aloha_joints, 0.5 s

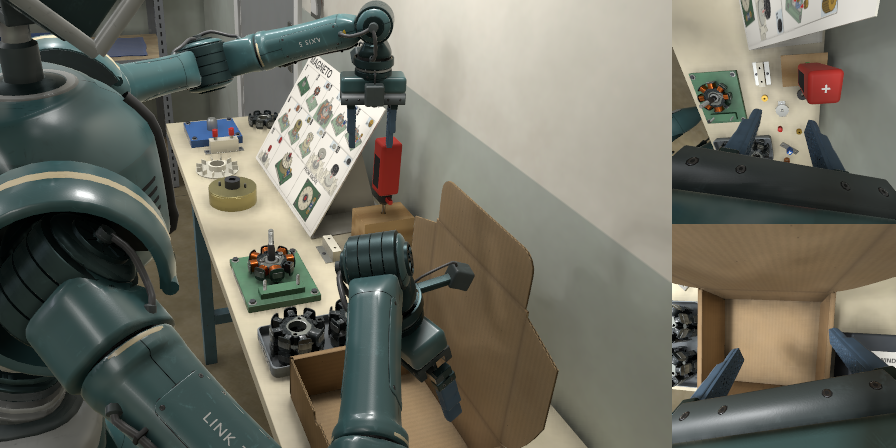R joints 47 50 -52 129 -127 93 49, 417 -178 148, 36 10 -93, 26 -97 0, 110. L joints 81 45 -64 75 -101 106 99, 550 322 246, 1 -2 -100, 96 -29 2, 56. Torso joints 470. Base. Camera 95 -741 720, 30 82 -49, 94 -33 3
[1.417, 0.785, -1.111, 1.300, -1.769, 1.855, 1.735, 0.51, 0.813, 0.872, -0.915, 2.251, -2.217, 1.630, 0.852, 1.00, 0.470, 0.000, 0.000, 0.000]

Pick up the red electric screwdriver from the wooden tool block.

[1.527, 0.615, -1.173, 0.831, -1.847, 1.823, 1.738, 0.51, 0.813, 0.872, -0.915, 2.251, -2.216, 1.629, 0.851, 1.00, 0.470, 0.000, 0.000, 0.000]
